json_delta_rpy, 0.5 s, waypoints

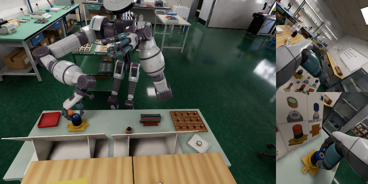R 728 -88 101, 0 1 -100, 68 -74 0, 44, tips 22 22 153, 30 88 155, 6 84 155. L 660 142 578, 58 -80 -16, -81 -58 -6, 119, tips 21 13 152, 30 -130 154, 6 -130 154. Camera 1249 416 826, -77 -15 -62, -24 97 7

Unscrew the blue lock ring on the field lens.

{"right": {"position": {"x": -0.2, "y": 0.7, "z": 0.6}, "rotation": {"roll": 0.5, "pitch": 0.0, "yaw": 58.2}, "grip": 0.20, "thumb": {"thumb_x": 1.4, "thumb_y": 25.4, "thumb_z": -4.9}, "index": {"index_x": 0.2, "index_y": -17.9, "index_z": -4.2}, "middle": {"middle_x": 0.8, "middle_y": -8.7, "middle_z": -3.4}}, "left": {"position": {"x": 0.0, "y": 0.2, "z": 0.2}}}
